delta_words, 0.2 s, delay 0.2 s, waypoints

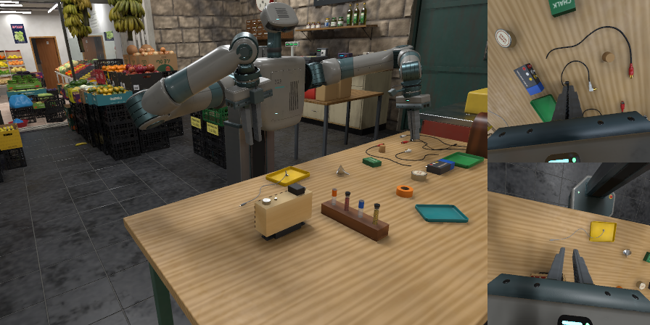R 19 271 941, 7 98 19, 81 -17 56, 20. L 683 387 1295, 16 98 -10, -32 15 93, 3. Base. Camera 479, -1 34 94, 100 4 0

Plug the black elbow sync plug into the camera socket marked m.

R right 0 tipaway 0 L left 47 up 109 near 3 tipnear 1 ccw 9 tipright 6 close 3 B500500500
